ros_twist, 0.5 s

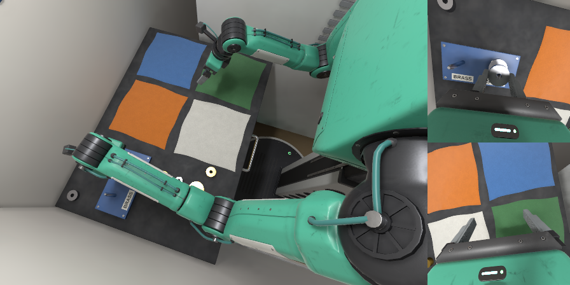R 476 -165 949, 43 1 -90, 1 -100 -1, 110. L 630 273 915, 17 0 -99, 5 -100 1, 46. Base. Camera 276 290 1606, 10 -28 -96, -94 -35 0

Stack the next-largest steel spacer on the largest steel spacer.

right_twist: {linear: {x: 0.000, y: 0.000, z: 0.000}, angular: {x: 0.00, y: 0.00, z: 0.00}}
right_gripper: {position: 0.110}
left_twist: {linear: {x: -0.002, y: 0.000, z: -0.058}, angular: {x: 0.00, y: 0.00, z: 0.00}}
left_gripper: {position: 0.036}
cmd_vel: {linear: {x: 0.000, y: 0.000}, angular: {z: 0.000}}
